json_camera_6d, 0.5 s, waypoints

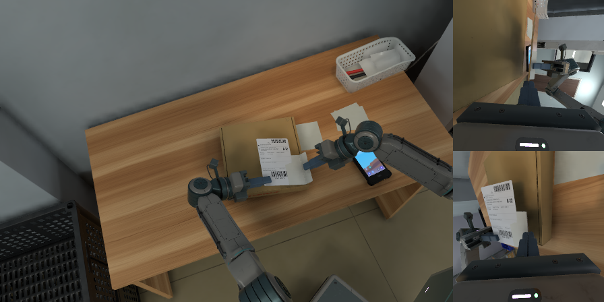R 253 47 1146, -64 42 65, 76 21 61, 0. L 121 89 1120, 94 -15 29, 19 -47 -86, 0. Camera 1904, -9 -45 -89
{"right": {"position": [0.253, 0.047, 1.146], "rotation": [-0.117, -0.883, 0.455, 0.762, 0.213, 0.611], "gripper": 0.000}, "left": {"position": [0.121, 0.089, 1.120], "rotation": [-0.263, -0.871, 0.414, 0.195, -0.469, -0.862], "gripper": 0.000}}

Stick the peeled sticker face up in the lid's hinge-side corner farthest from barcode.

{"right": {"position": [0.263, 0.048, 1.152], "rotation": [-0.109, -0.884, 0.454, 0.668, 0.273, 0.692], "gripper": 0.000}, "left": {"position": [0.110, 0.090, 1.119], "rotation": [-0.275, -0.870, 0.409, 0.200, -0.468, -0.861], "gripper": 0.000}}
